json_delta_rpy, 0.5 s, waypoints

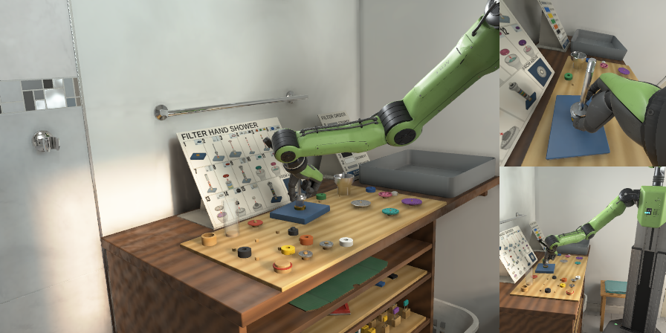R 361 -601 67, 6 -40 -92, -99 -16 0, 21, tips 16 22 124, 16 72 125, 6 45 63, -10 43 56. Base. Camera 914 514 427, -33 -92 -21, -93 35 -6

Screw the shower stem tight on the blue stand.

{"arm": {"position": {"x": -1.3, "y": -3.3, "z": 0.2}, "rotation": {"roll": -1.9, "pitch": -0.3, "yaw": 8.8}, "grip": 0.27, "thumb": {"thumb_x": -0.2, "thumb_y": -4.0, "thumb_z": 0.2}, "index": {"index_x": -0.2, "index_y": 4.0, "index_z": 0.3}, "middle": {"middle_x": 0.0, "middle_y": 0.0, "middle_z": -0.1}, "ring": {"ring_x": 0.0, "ring_y": -0.4, "ring_z": 0.0}}, "base": {"forward": 0.1, "left": 0.0, "turn_left": 0.0}}
